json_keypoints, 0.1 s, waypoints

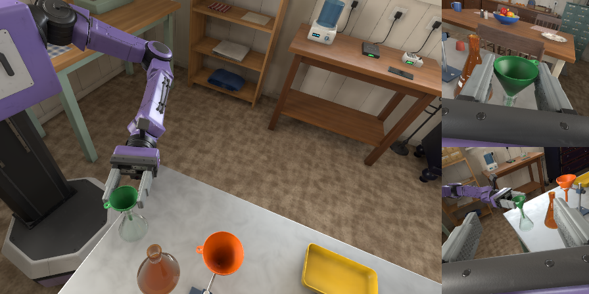R 499 -311 268, 27 96 -7, 96 -28 -10, 94. L 562 -15 137, 50 -87 1, -87 -50 0, 53. Camera 805 -163 579, -26 64 -73, 86 50 13
{"right": {"points": [466.3, -426.4, 276.9, 444.4, -295.4, 274.1, 553.3, -327.0, 262.9]}, "left": {"points": [501.7, 88.5, 136.7, 530.3, -33.7, 137.3, 593.5, 2.9, 137.4]}}

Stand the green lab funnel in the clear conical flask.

{"right": {"points": [466.4, -426.3, 276.9, 444.5, -295.3, 274.1, 553.4, -326.9, 262.9]}, "left": {"points": [501.9, 89.2, 136.9, 516.5, -40.6, 136.6, 606.1, 10.4, 136.9]}}
